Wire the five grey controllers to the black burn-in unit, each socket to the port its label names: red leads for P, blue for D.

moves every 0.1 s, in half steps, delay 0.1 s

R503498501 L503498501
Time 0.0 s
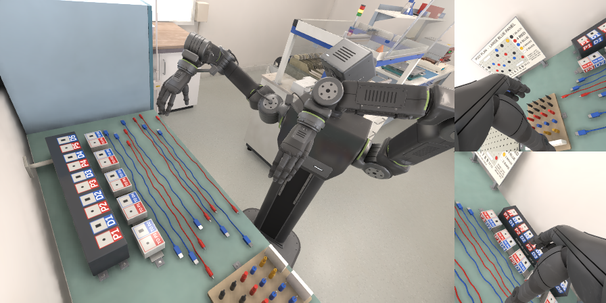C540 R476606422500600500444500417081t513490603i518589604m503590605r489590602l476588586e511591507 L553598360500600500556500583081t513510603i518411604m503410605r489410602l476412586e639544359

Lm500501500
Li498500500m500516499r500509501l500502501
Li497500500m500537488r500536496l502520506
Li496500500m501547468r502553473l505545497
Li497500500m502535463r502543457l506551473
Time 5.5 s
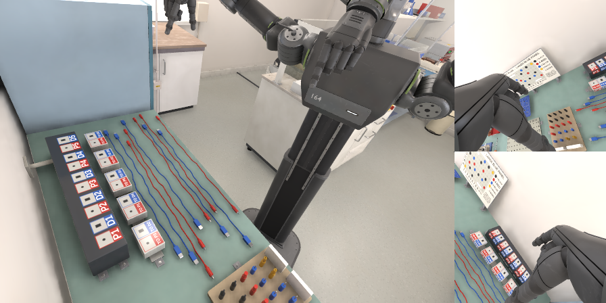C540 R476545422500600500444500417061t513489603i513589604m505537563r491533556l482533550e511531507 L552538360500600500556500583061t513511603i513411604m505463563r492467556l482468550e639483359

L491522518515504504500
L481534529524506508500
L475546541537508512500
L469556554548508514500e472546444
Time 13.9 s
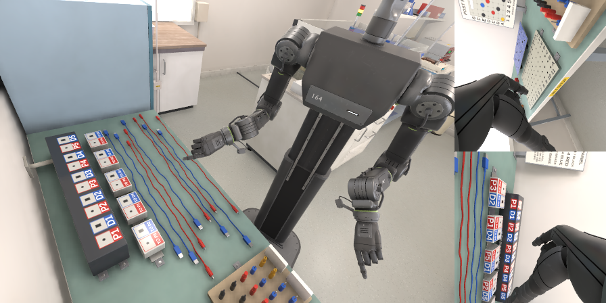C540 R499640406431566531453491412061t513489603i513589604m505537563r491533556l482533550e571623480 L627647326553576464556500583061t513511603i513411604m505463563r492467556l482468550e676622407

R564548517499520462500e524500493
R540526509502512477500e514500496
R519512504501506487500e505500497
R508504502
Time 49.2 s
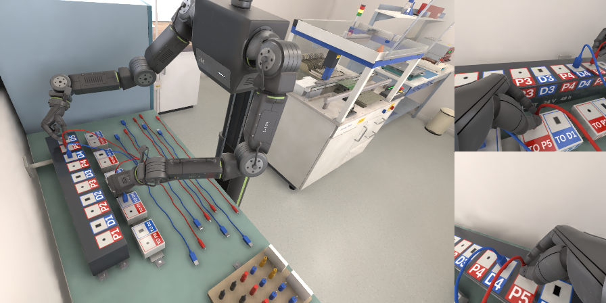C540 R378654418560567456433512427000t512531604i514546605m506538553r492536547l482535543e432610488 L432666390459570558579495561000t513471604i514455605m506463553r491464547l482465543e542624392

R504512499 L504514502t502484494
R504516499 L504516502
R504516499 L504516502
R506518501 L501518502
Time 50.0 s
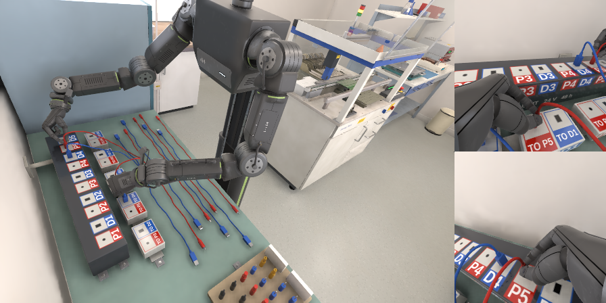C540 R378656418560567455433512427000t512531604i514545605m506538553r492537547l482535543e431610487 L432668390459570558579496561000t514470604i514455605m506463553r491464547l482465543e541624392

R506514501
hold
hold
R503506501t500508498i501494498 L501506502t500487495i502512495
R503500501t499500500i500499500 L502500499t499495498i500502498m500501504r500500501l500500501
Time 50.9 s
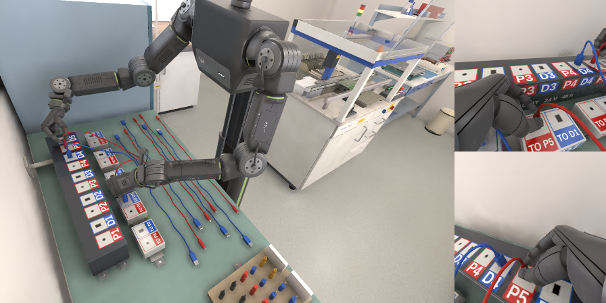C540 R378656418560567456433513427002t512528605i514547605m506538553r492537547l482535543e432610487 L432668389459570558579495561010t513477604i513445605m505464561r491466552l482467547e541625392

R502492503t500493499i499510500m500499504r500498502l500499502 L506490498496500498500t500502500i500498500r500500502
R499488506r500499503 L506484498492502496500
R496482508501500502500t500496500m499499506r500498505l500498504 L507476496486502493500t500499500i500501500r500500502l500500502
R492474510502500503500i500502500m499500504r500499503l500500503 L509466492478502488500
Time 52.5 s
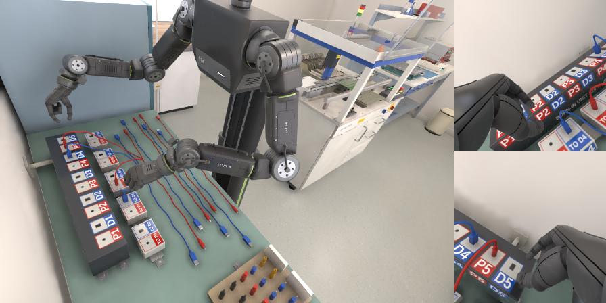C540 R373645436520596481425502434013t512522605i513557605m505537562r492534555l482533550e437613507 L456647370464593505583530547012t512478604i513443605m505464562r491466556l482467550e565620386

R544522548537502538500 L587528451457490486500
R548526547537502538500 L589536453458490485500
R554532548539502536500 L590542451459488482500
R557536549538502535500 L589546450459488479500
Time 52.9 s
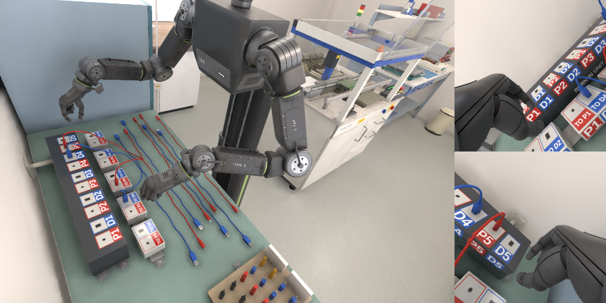C540 R379648444499600500424500435013t512522605i513557605m505537562r492534555l482533550e443615515 L469651362471594482583534544012t512478604i513443605m505464562r491466556l482467550e575617390

R563540547538502535500 L589550450460488476500
R566542547539500536500 L589554450461488474500e532492544
R572544546539500536500 L589556450462486472500e523496545
R573546545539500536500 L586558449463486470500
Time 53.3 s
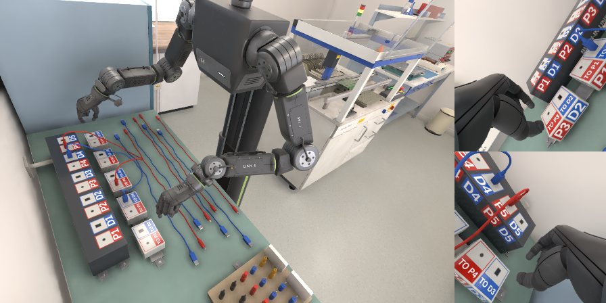C540 R388655452480596521424498435013t512522605i513557605m505537562r492534555l482533550e453617521 L484659353484591461585533542012t512478604i513443605m505464562r491466556l482467550e582615397

R571546541537502533500 L580556454465484466500
R565546536537502530500 L570550458468484464500
R559544530535502527500 L558544464475484459500
R550542524533502524500 L545538467478484457500
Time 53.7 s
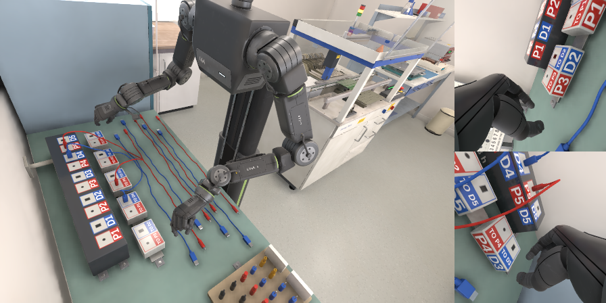C540 R398662459464585539424497436013t512522605i513557605m505537562r492534555l482533550e464620524 L496667345504583444587525543012t512478604i513443605m505464562r491466556l482467550e583616404

R544540519528504520500e553514482 L534532472483484456500
R536540514526504517500e557516474 L529528478487484458500
R531540510522504514500e549514472 L522524483490486463500
R526542509518502512500e535510477 L517524486492488470500
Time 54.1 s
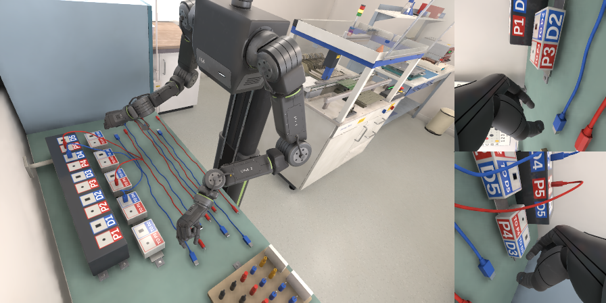C540 R404668462456574552423499437013t512522605i513557605m505537562r492534555l482533550e472622522 L503672340527574438587509549012t512478604i513443605m505464562r491466556l482467550e579618405

R519544507513500508500 L512522489493492478500
R513544505509500506500 L508522494494494484500
R509534503 L505514497
hold
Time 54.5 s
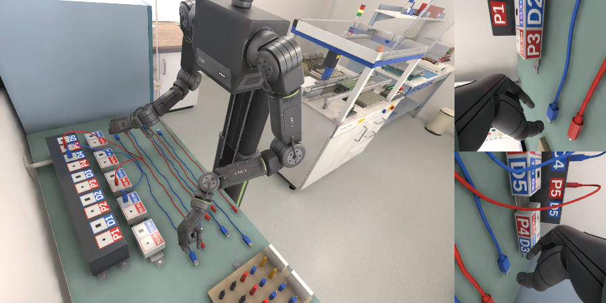C540 R407675463453567557422500437013t512522605i513557605m505537562r492534555l482533550e477623518 L505676338539567437585500553012t512478604i513443605m505464562r491466556l482467550e573621405

hold
hold
L501500502
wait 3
R498500501
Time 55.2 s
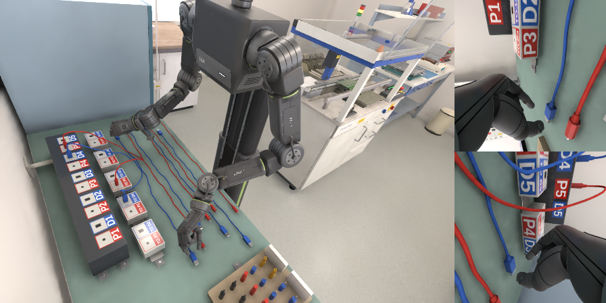C540 R407676463453567558422500437013t512522605i513557605m505537562r492534555l482533550e477623518 L505676338539567437585500553012t512478604i513443605m505464562r491466556l482467550e573621405

L498500501
hold
R499500503
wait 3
R501508502 L503510501
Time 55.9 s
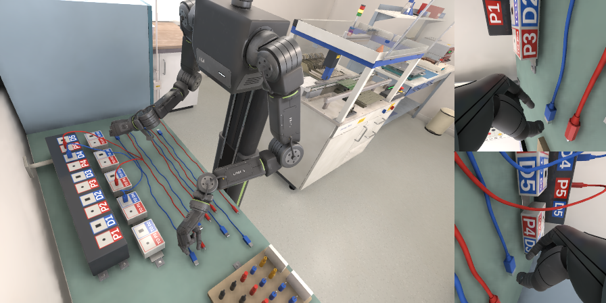C540 R407676464453567558422500437013t512522605i513557605m505537562r492534555l482533550e477623518 L505676338539567437585500553012t512478604i513443605m505464562r491466556l482467550e573621405

R501520502 L503520501
R503528501 L502528499
R501530502 L500530500
R500526500 L500526500
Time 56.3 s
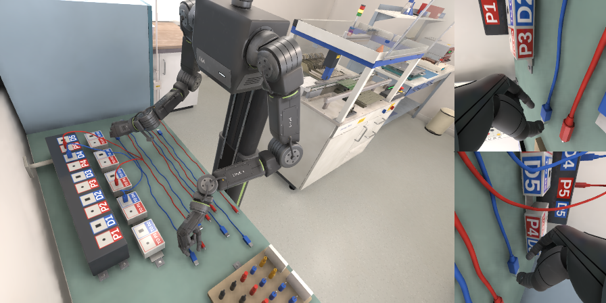C540 R407679464453567558422500437013t512522605i513557605m505537562r492534555l482533550e477623517 L505679338539567437585500553012t512478604i513443605m505464562r491466556l482467550e572621405

R500522500 L501522502
R503516501 L501516502
R503510501
hold
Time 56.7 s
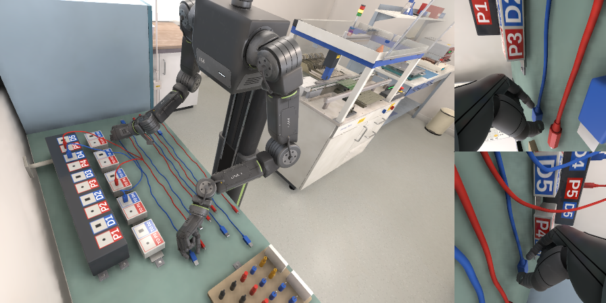C540 R407683464453567558422500437013t512522605i513557605m505537562r492534555l482533550e477624516 L505683338540567437585500553012t512478604i513443605m505464562r491466556l482467550e570622406

hold
hold
Rt501503500i500499500 Lt500498500i500502500
Rt501505500i500496500 Lt500496500i500504500
Rt501505500 Lt500496500
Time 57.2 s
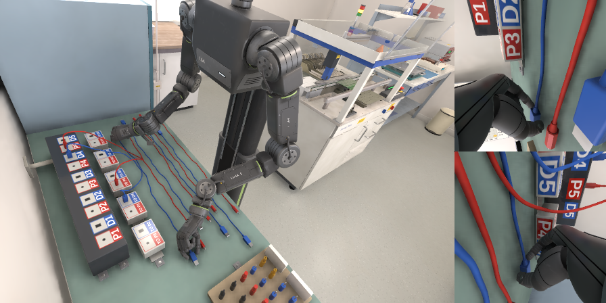C540 R407683464453567558422500437010t512524605i513556605m505537562r492534555l482533550e477624516 L505683338539567437585500553010t512477604i513444605m505464562r491466556l482467550e570622406

Rt500505500i500496500 Lt500496500i500504500
Rt500505500i500496500 Lt500496500i500504500
Rt500505500i500496500 Li500505500
Rt501502500i500499500 Lt500496500i500505500
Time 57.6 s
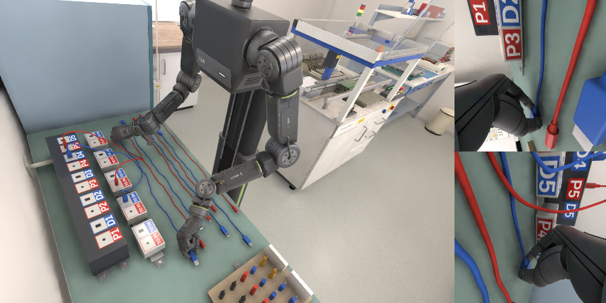C540 R407683464453567558422500437005t512528605i513553606m505537562r492534555l482533550e477624516 L505683338539567437585500553005t512473604i513447606m505464562r491466556l482467550e570622406

Rt501507498i501493498m500500499r500500499l500500499 Lt501496499i501506498r500500499
Rt502513495i502487495m500500497r500500497l500500498 Lt501490497i502511496m500500498r500500497l501500498
Rt502514494i502487495 Lt501492497i502509497m500500497
Rt501508497i501492497m500500497l501500498 Lt501493498i501506498
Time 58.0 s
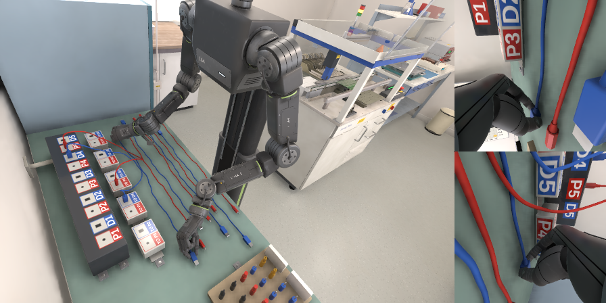C540 R407683464453567558422500437003t512529604i513551605m505537560r492534553l482533549e477624516 L505683338539567437585500553003t513472604i513449605m505464560r491466553l482467549e570622406

Rt501506498i501495498m500500497r500500498l501500498 Lm500500497r500500498l501500498
Rr500500498 Lt501491497i501508497r500500498
Rm500500497r500500498l500500498 Lt501493498i501506498m500500497r500500498l500500498
Rr500500498l500500498 Lr500500498l500500498
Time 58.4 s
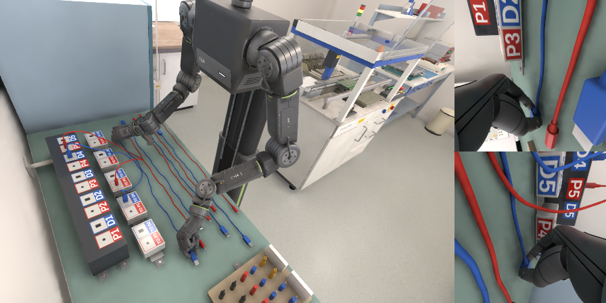C540 R407683464453567558422500437004t512529604i513552605m505537557r492534551l483533547e477624516 L505683338539567437585500553003t513472604i513449605m505463558r492466552l483467547e570622406

Lt501494498m500500497r500500498
Rm500500498r499501498l500501499 Lr500499498l500499498
R500498500
R498486501499500498500 L501494504501500502500
R498470501 L500488507
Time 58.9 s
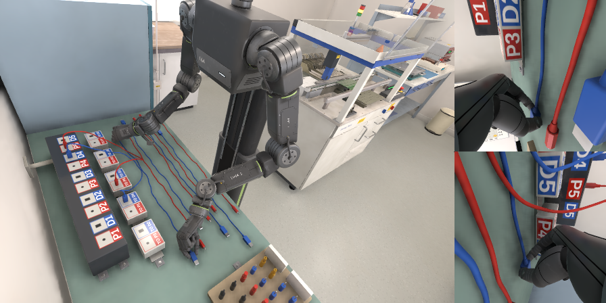C540 R407683464453567558422500437004t512529604i513552605m506537554r491535549l482534545e477624516 L505683338539567437585500553004t513473604i513449605m505463554r492466549l482466544e570622406

R496454501497500495500 L499478520500498507500
R493444497493500493500 L498472533498496516500m500499500r500499499
R489442495491502489500 L496470548497492524500
R485444496488502489500 L494468559497492531500
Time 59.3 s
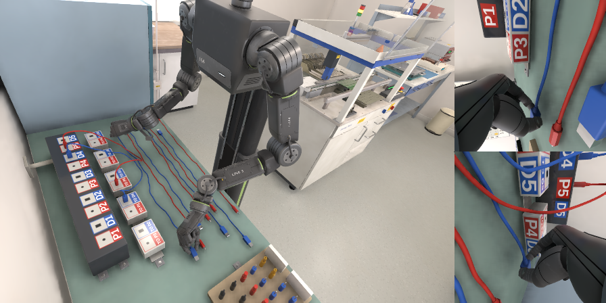C540 R406676463455570556422501437004t512529604i513552605m506537554r491535549l482534545e477623518 L505680341537569438584504554004t513473604i513449605m505463554r492465548l482466544e572622407

R481448493486504486500 L493468572496490537500t501493498i501507498e524490561
R477452491482504483500 L490466582495490542500e530486552
R476456490479506480500 L486462591497492545500t501491497i501508497m500500499l500499499e535482541
R473458489477504480500 L482460599502494549500t501489497i502510497r500499499e536478543
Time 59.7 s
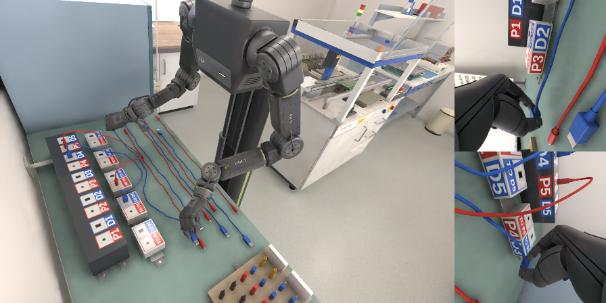C540 R403668462463579550421502439004t512529604i513552605m506537554r491535549l482534545e474623519 L502674354524574437578524558004t513472604i513449605m505463554r492465548l482465544e577619418

R471460486476504478500 L477456605509498549500t501488496i502512496e536474546
R468460485474504479500 L473454610515502548500t501487495i502513495e535474544
R467464483471504478500 L468450610520506547500t501486495i502515494e536474531
R469466482471504478500 L466450607521510546500e534474525
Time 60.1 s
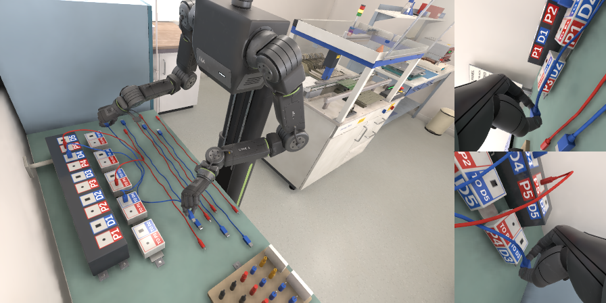C540 R399662459474588539420503440004t512529604i513552605m506537554r491535549l482534545e469622519 L498668371504582442569539560003t513472604i513449605m505463553r492464547l482465543e582615424

R468468481471502478500 L461450603525512544500e529476522
R468470481471502478500 L458450598526514543500
R467472479470502477500 L452450593527516540500e516488506
R469474480468502478500 L448452591527516540500e511494498
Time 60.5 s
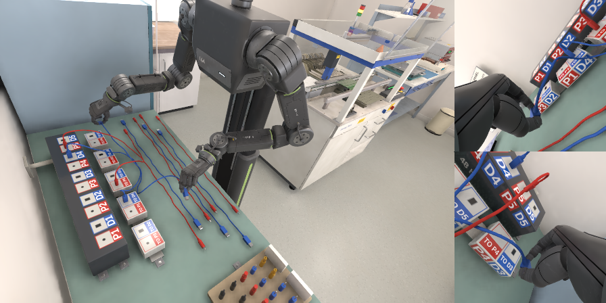C540 R395659456484595527419504441004t512529604i513552605m506537554r491535549l482534545e465622518 L491661385483586452564546562003t513472604i513450605m505463553r492464547l482465543e586613427

R468474478468502478500 L442452585528518539500
R470474477469502480500 L438454583528520539500
R470474477469502480500 L431456577530520538500
R470476477469502480500 L426458573532522536500
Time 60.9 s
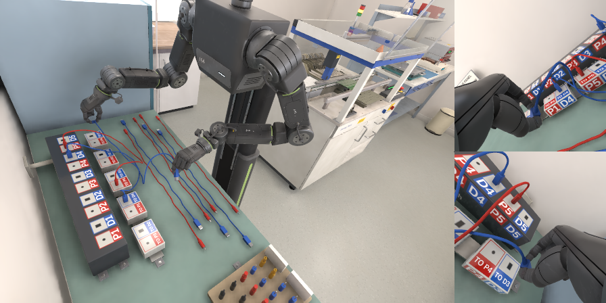C540 R389655452498600509419504441004t512529604i513552605m506537554r491535549l482534545e459621516 L480653401459586470559550563003t513472604i513450605m505463553r492464547l482465543e586612428

R471476474468502478500 L419462569533522535500
R469476472468502478500 L414464565532522534500e457532471
R471476471467502476500 L405468559534524533500e443540454
R470476470466502477500 L397474555534524530500e430544450
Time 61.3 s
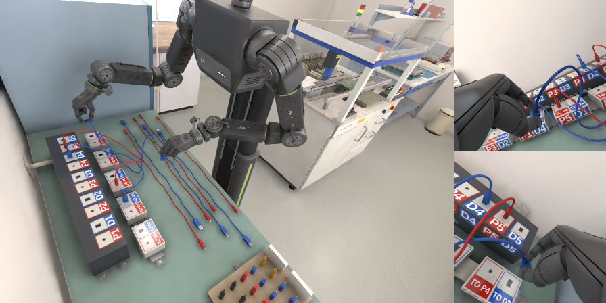C540 R385652448509599494419504441004t512529604i513552605m506537554r491535549l482534545e455620514 L467647411443581488557550565003t513472604i513450605m505463553r492464547l482465543e582615427

R472478468466502477500 L388480549537526526500e415544456
R473478467466502477500 L379488545537526523500e400544459
R473480467466500477500 L371496541538526520500e386540456
R473482467467500479500 L366504534539526515500e373536448
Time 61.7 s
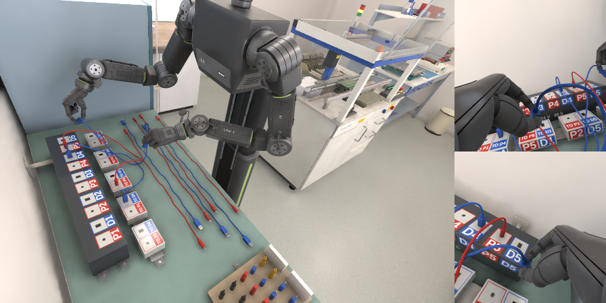C540 R381648442521595476419503442004t512529604i513552605m506537554r491535549l482534545e450620510 L449644419432573511559546567003t512472604i513450605m505463553r492464547l482465543e570622421

R476486468467500479500 L364514527538524503500e361526432
R479488468468500481500 L365522518537524490500
R483494471469498482500 L374530510532520476500
R486500476472498483500 L385538505528520467500
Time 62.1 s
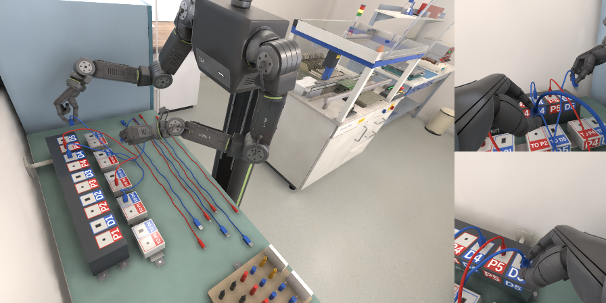C540 R377646436532586460419503441004t512529604i513552605m506537554r491535549l482534545e446619505 L428647425433567534567533567003t512472604i513450605m505463553r492464547l482465543e550627412

R488506479476498485500 L399546500525516462500t503485495i502514495
R491512482478498488500 L410550498520514462500
R494520484482498491500 L423556496518512469500
R497526488486498493500 L439558495515508476500
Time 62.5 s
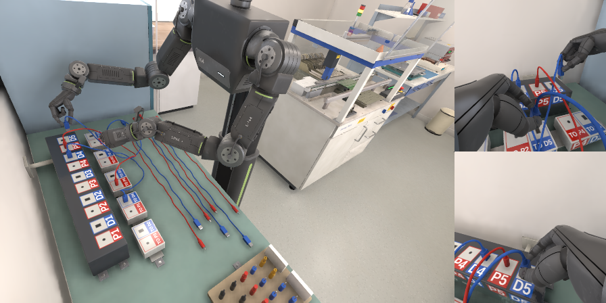C540 R375647433539577450420501439004t512529604i513552605m506537554r491535549l482534545e444618501 L412654426450572548577511563003t513471604i513449605m505463553r492464547l482465543e528624401

R499530491 L458556495
R501530494495500496500 L477548494505502489500
L491532497
R503510498 Lt501485495i503516494
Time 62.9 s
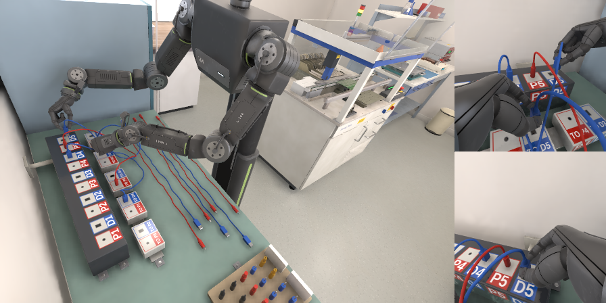C540 R375652431542573446421500439004t512529604i513552605m506537554r491535549l482534545e443618498 L405663425458573554579500561003t513471604i513449605m505463553r492464547l482465543e515620399

L502506499500500500500t501490497i502511496m500499499
Lt500494499i501507498
Lm500500501
hold
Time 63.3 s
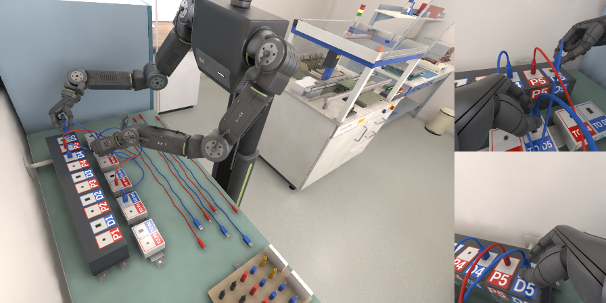C540 R375653431542573446421500439004t512529604i513552605m506537554r491535549l482534545e443618498 L405664425458573554579500561004t512473604i513449605m505462553r492464547l482465543e514620399

Lr500500501
L503498501
hold
R504496499 L504496499
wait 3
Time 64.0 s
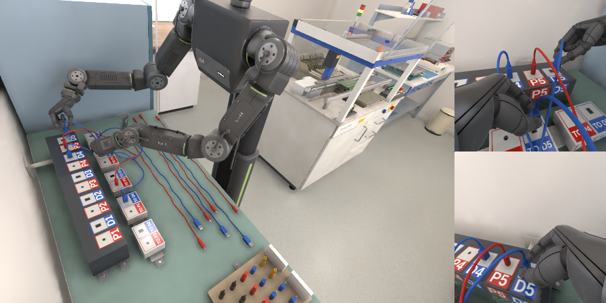C540 R375653431542573446421500439004t512529604i513552605m506537554r491535549l482534545e443618498 L405664425458573554579500561004t512473605i513449605m505462554r492464548l482465543e514620399

hold
R496500493 L503502501502496496500e490496492
R489500488502498499500 L503504501506494491500e487494492
R484502484 L503506501506494491500
R483502485 Le488492489
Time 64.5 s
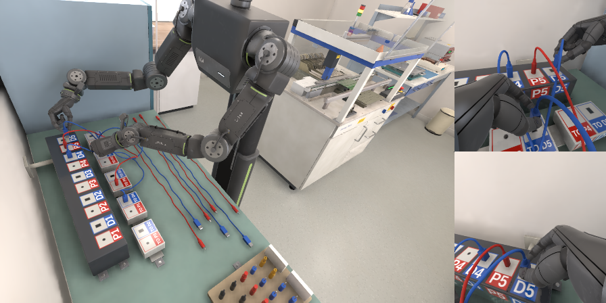C540 R374653430542573446421500439004t512529604i513552605m506537554r491535549l482534545e442617497 L405665426459573554578498562004t512473605i513449605m505462554r492464548l482465543e514620398

R488500489502500499500
R493498493
hold
hold
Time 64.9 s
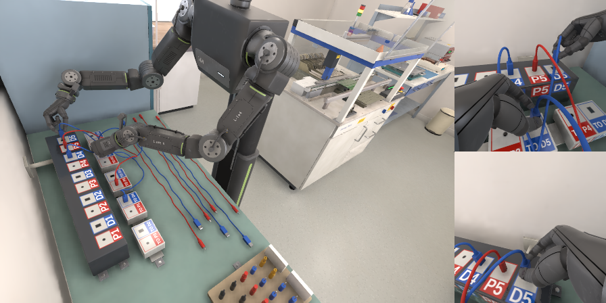C540 R371653428543573447421502438004t512529604i513552605m506537554r491535549l482534545e439615495 L405665426460573555577495564004t512473604i513449605m505462554r492464548l482465543e513619397

hold
R503500501 L502498499500498500500
R501502502499502496500 L502500499
R501504502 L502502499
R503506501 L502506499
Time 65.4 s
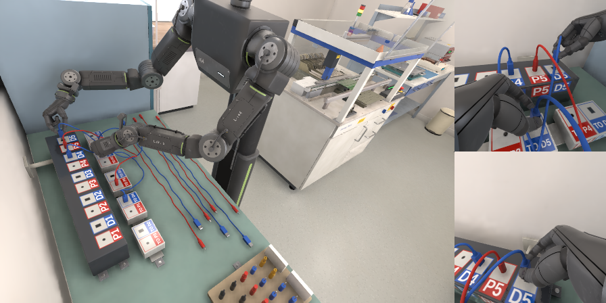C540 R371653428543573447421502439004t512529604i513552605m506537554r491535549l482534545e438615495 L405665425460573554577495564004t512473604i513449605m505462554r492464548l482465543e513619397

R502506499 L503508501
R503508498 L503508501e491496494
R503510498 L503510501e489494491
R504512499 L502512499e488492489
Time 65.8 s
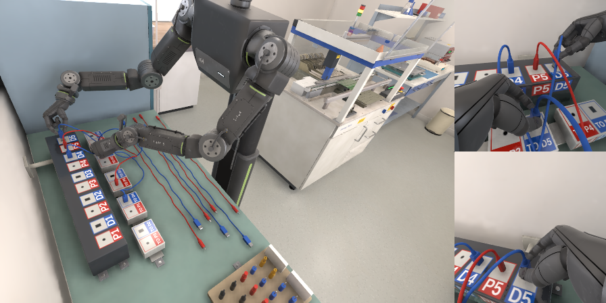C540 R371655428544572446421503439004t512529604i513552605m506537554r491535549l482534545e438615494 L405667426459573554576495564004t512473605i513449605m505462554r492464548l482465543e513619398

R503514501 L503514501e489494495
R503514501t500507498i501493498r500501499l500501499 L504514499
R503512501t500509498i501491498 L503512501499500498500t501491497i501509497
Rt500506498i501494498 Lt501492498i501508498r500500499
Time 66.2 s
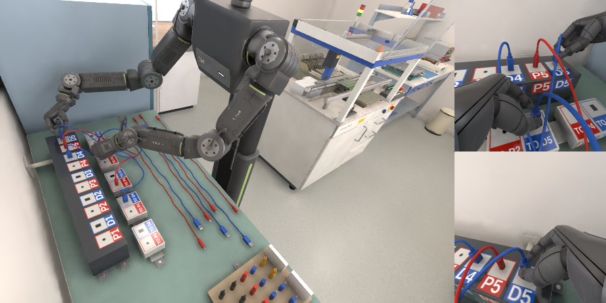C540 R371657428544572446421503439003t513529604i513552605m506537554r491535548l482534544e438615494 L405668426459573554577495564004t513473605i513449605m505462554r492464548l482465543e511618396

Rt500507498i501493498 Lt501491497i502509497m500500499
Rt499509497i501492498m500501499 Lt501489497i502511497
Rt499511496i501490497l500500499 Lt500488496i502512496
Rt499512496i501488496r500501499 Lt500486495i501514495
